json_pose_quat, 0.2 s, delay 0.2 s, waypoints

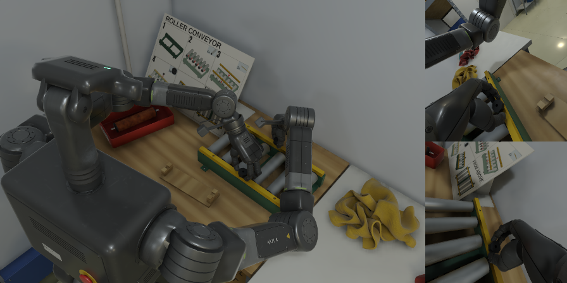R 619 -144 83, 0 0 -100, 81 58 0, 21, tips 16 30 124, 24 66 125, 6 66 125, -10 40 61, -21 40 55. L 446 -111 84, 0 1 -100, 25 97 1, 30, tips 17 -25 124, 23 -70 126, 5 -70 125, -10 -42 56, -22 -42 51. Base. Camera -247 -435 1026, 58 36 -73, 54 -84 1
{"right": {"position": [0.619, -0.144, 0.083], "rotation": [0.001, -0.458, -0.889, 0.002], "gripper": 0.021, "thumb": [0.016, 0.030, 0.124], "index": [0.024, 0.066, 0.125], "middle": [0.006, 0.066, 0.125], "ring": [-0.010, 0.040, 0.061], "little": [-0.021, 0.040, 0.055]}, "left": {"position": [0.446, -0.111, 0.084], "rotation": [0.000, 0.126, 0.992, 0.003], "gripper": 0.030, "thumb": [0.017, -0.025, 0.124], "index": [0.023, -0.070, 0.126], "middle": [0.005, -0.070, 0.125], "ring": [-0.010, -0.042, 0.056], "little": [-0.022, -0.042, 0.051]}, "base": [0.000, 0.000, 0.000]}

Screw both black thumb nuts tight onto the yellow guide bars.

{"right": {"position": [0.618, -0.143, 0.083], "rotation": [-0.001, -0.623, -0.783, 0.000], "gripper": 0.007, "thumb": [0.018, 0.056, 0.113], "index": [0.022, 0.056, 0.121], "middle": [0.006, 0.054, 0.120], "ring": [-0.010, 0.040, 0.058], "little": [-0.021, 0.040, 0.053]}, "left": {"position": [0.444, -0.111, 0.084], "rotation": [0.001, -0.066, 0.998, 0.003], "gripper": 0.031, "thumb": [0.016, -0.024, 0.124], "index": [0.023, -0.069, 0.126], "ring": [-0.010, -0.041, 0.060], "little": [-0.021, -0.040, 0.054]}}
